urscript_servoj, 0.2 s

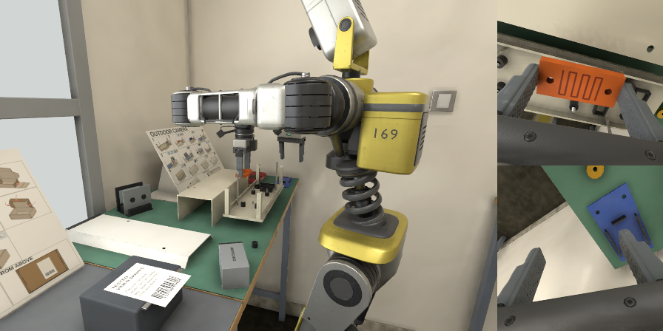R joints 102 72 -107 124 -95 90 -38, 353 -317 145, 0 -14 -99, 100 0 0, 80. L joints 88 8 -92 91 -92 87 106, 400 -43 133, 0 -1 -100, 38 -93 1, 83. Torso joints 462. Base. Camera -167 676 368, 59 -78 -23, -79 -61 2
servoj([1.7872, 1.2538, -1.8664, 2.1646, -1.6528, 1.5680, -0.6700]) # right
rq_move(70) # right
servoj([1.5339, 0.1349, -1.6079, 1.5915, -1.6119, 1.5227, 1.8475]) # left
rq_move(62) # left
set_torso([0.462])
set_base([0.000, 0.000, 0.0000])

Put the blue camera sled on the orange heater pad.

servoj([1.7718, 1.2819, -1.9216, 2.0361, -1.7354, 1.5035, -0.9655]) # right
servoj([1.4975, 0.1705, -1.6465, 1.7765, -1.6578, 1.4940, 1.9754]) # left
rq_move(76) # left
set_torso([0.464])
set_base([0.000, 0.000, 0.0002])
